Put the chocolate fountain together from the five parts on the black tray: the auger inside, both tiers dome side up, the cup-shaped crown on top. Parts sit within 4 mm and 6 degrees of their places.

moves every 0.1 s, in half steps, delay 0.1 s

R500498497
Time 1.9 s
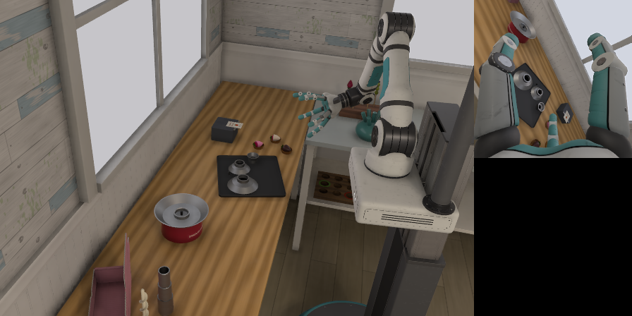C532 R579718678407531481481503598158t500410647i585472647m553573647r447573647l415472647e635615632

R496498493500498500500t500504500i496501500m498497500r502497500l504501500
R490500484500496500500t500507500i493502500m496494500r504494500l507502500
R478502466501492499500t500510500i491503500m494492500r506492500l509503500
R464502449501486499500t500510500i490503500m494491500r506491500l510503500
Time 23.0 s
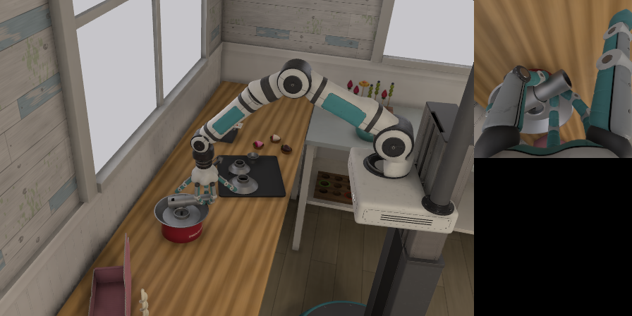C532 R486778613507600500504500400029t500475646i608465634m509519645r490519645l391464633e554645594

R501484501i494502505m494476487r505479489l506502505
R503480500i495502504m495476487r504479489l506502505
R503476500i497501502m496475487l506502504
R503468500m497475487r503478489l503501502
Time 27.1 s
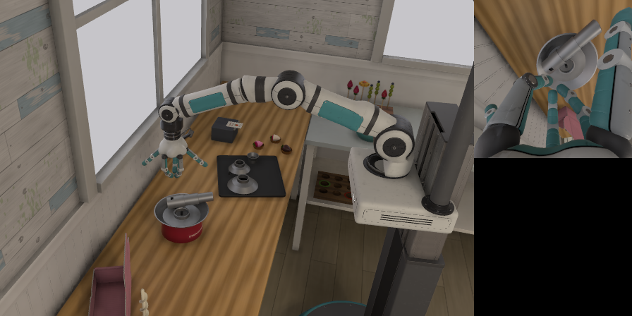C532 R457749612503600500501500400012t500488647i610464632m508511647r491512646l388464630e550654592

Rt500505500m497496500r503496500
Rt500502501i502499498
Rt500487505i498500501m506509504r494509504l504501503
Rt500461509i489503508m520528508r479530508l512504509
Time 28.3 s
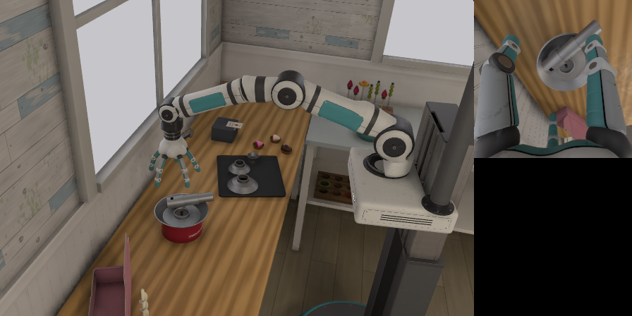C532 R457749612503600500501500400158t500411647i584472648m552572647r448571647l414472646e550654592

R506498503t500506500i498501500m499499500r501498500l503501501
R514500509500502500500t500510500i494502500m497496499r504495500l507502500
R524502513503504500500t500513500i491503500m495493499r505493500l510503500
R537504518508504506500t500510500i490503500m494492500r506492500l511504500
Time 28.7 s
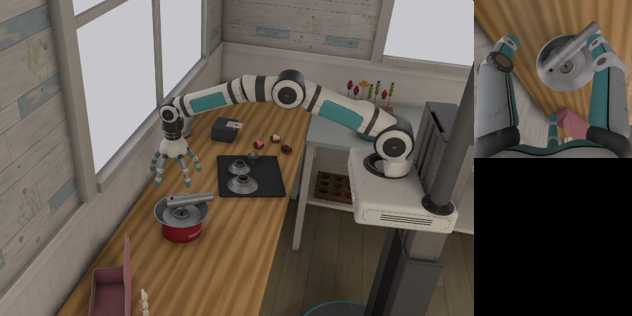C532 R458750613503600500501500400157t500415647i583473647m551571647r449570647l417473647e551653592

R544508519513504513500t500507500i490503500m494492500r506492500l510504500
R545508518515502521500t500505500i490503500m494491500r507491500l510504500
R545508515517500529500t500504500i490503500m493491500r507491500l510504500
R544508513512498533500t500505500i490503500m493491500r507491500l511503500
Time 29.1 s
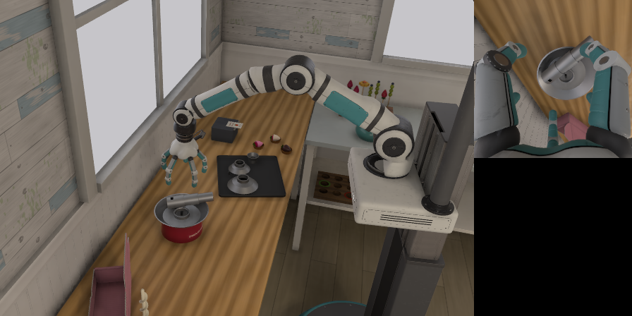C532 R466752617493599509498509400133t500426647i571477647m544561647r456560647l430477647e557639591

R544510511511498534500t500506500i490503500m493491500r506491500l511503500
R542512509507498535500t500507500i490503500m493491500r506491500l511503500
R542514506502496537500t500508500i490504500m493491500r507491500l511504500
R542514506499496537500t500508500i489504500m493491500r507491500l511504500
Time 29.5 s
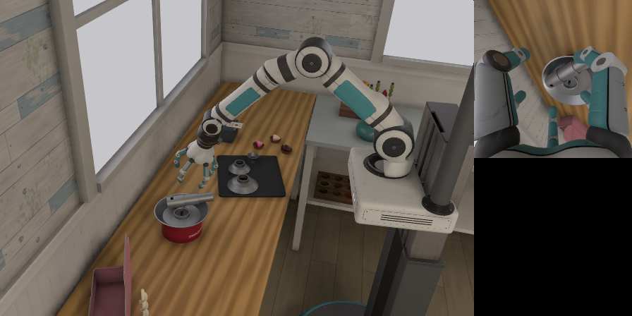C532 R474754619468593517496516401111t500432647i559480647m536550647r464549647l442481647e566625591

R541514505495498535500t500509500i489504500m493490500r507491500l511504500
R540514503492498535500t500509500i489503500m494491500r506491500l510503500
R538516502488498534500t500509500i495501500m497496500r503496500l505501500
R535518499485498534500t500509500i495502500m498496500r502496500l504501500
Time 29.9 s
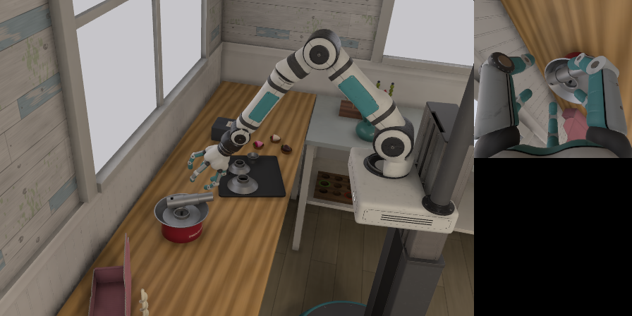C532 R483758620442580513494511401084t500444647i546485647m528538647r472538647l456486647e572621596

R534518501484498532500t500510500
R533518499481500532500t500503500i493502499m496494499r504494499l506502499
R531518498480500531500t500501500i499500500m499499500r501499500l501500500
R528518498478500529500t500502500i499500500
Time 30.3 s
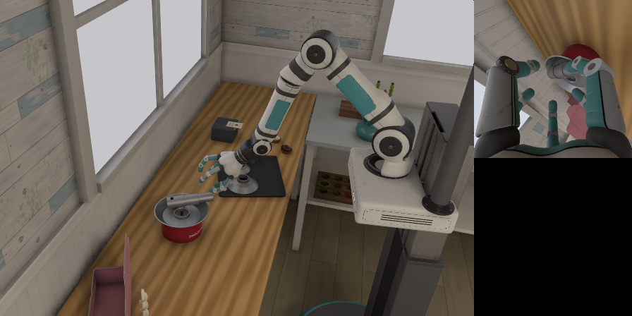C532 R489761620426567504493499400074t500453647i542486647m526535647r474535647l459486647e571625601

R525518498478500529500t500504500r499502500
R524520496476502529500
R524522496476502529500l499500500
R523524498477500528500
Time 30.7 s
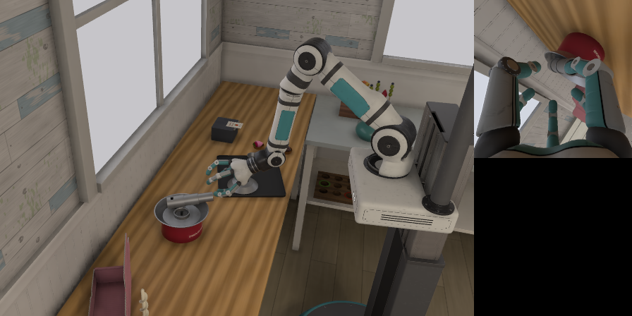C532 R494765618413549495494480402072t500455647i541486647m526535647r474535647l459486647e567635611

R521528496477500525500
R518534496478500524500
R516538496483500517500
R511534497491500508500
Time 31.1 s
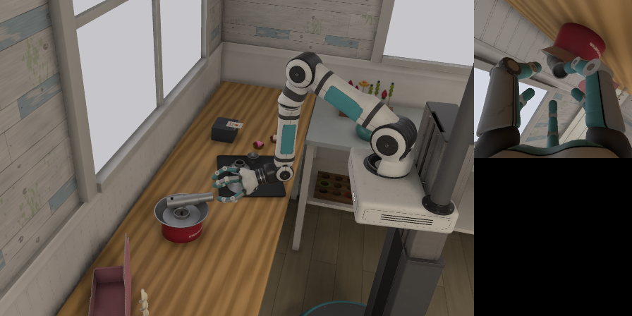C532 R498771618405530489499463407072t500456647i541486647m526535647r474536647l458486647e564651620

R507524499497502503500
R503510500
R501502499
hold
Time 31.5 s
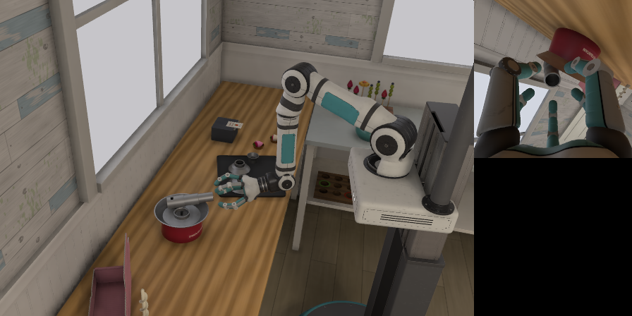C532 R499777617404526488500459409072t500456647i541486647m526535647r474536647l458486647e562659623

hold
R493500498500498500500t500503500i497501500m498498500r502498500l502501500
R484502498499498501500t500506500i495502500m497495500r503496500l505502500
R477502497500500503500i495502500
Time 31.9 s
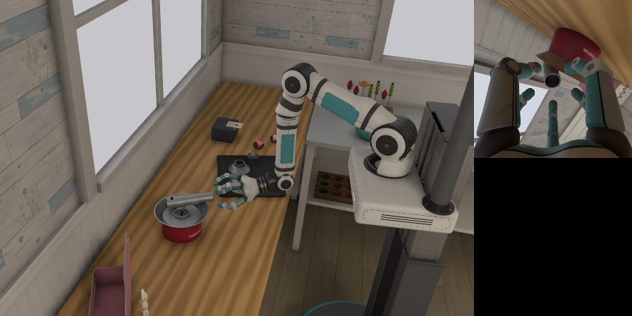C532 R498777617404526487501459409070t500457647i540487647m525535647r475535647l459487647e562659623

R475502497500502503500t500506500i495502500m497495500r503496500l505502500
R475502494500500503500t500506500i495502500m497496500r503496500l505502500
R476502495500500503500t500506500i494502500m496496500r503496500l505501500
R477502497t500506500i494502500m496496500r503496500l505501500
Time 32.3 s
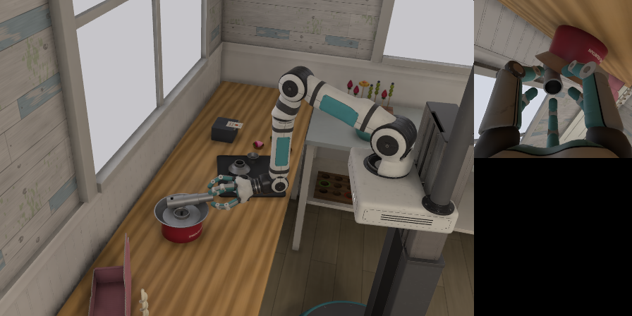C532 R492778616404523488502459409055t500466647i534489647m521528647r479530647l466489647e559662620

R482500498500500503500t500506500i494502500m497495500r503496500l505501500
R492498497t500506500i494502500m497495500r503496500l505502500
R499498499t500506500i494502500m497495500r503496500l505502500
Rt500506500i494502500m496495500r503496500l505502500
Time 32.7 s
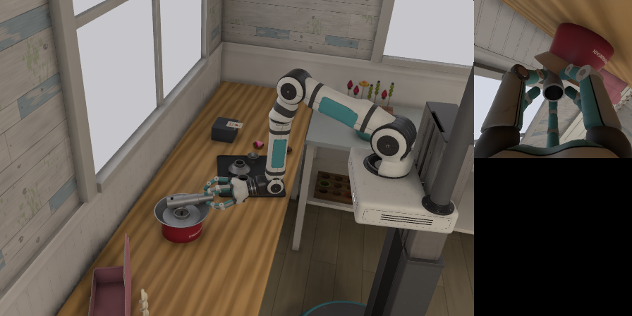C532 R489778616403522488502459409044t500472647i528491647m518524647r481526647l470490647e558663618

Rt500505500i494502500m496495500r503496500l505502500
Rt500506500i497501500m496495500r503496500l505502500
R503498500t500501500i500500499m498497500r503496500l505502500
Rm500499499r503496500l505502500
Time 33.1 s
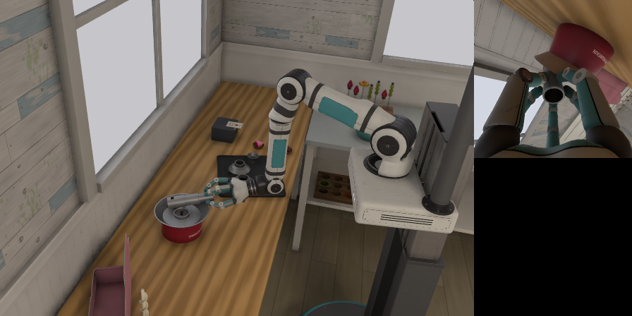C532 R489778616403522488502459409033t500478647i523493647m514520648r485521647l476492647e558663618

Rr500499500l503501500
Rt500510495i489503495m492490494r505493495l509503495
Rt500517492i479507490m486482489r510486491l517505490
Rt500521489i473509485m482476484r515480486l524507485
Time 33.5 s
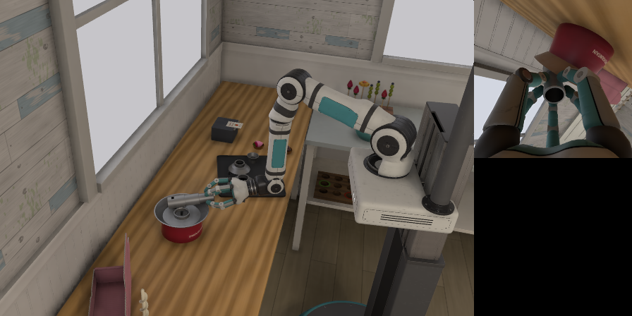C532 R489778616403522488502459409031t500478647i523493646m515519647r486519646l479493647e558663618

Ri475508486r515481487
Ri476507486m483477484
R500496500500500497500
R500492500501500496500
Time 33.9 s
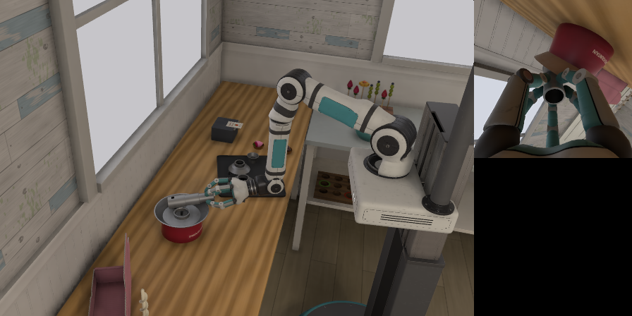C532 R489778616403523488502459409029t500479646i521494646m514519647r486518646l479493646e558663618

R500486497503500494500
R500482497504502490500
R500476497506502486500
R500472494507502482500r516482487
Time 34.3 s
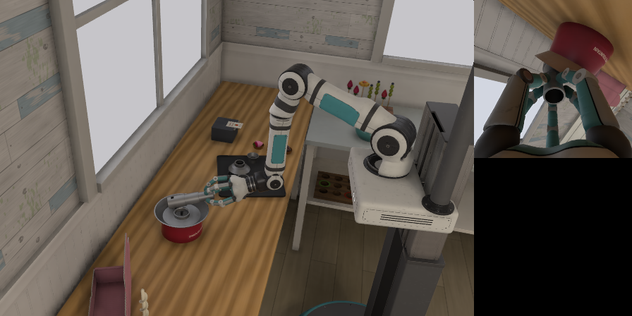C532 R488776615405529489499461408029t500479646i521494646m514519647r486518646l479493646e559658617

R499468493509502480500
R497466491510502479500
R497468491510500479500
R497470491510500479500
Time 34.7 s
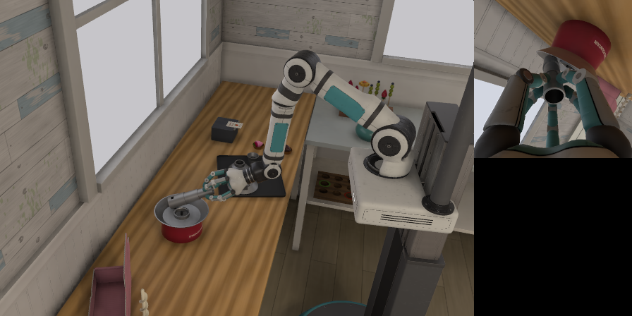C532 R488770614410544493492468405029t500479646i521494646m514519647r486518646l479493646e561644611

R496470490510502479500r517483487
R496472490510502482500
R493474490510502482500
R490474493509502483500
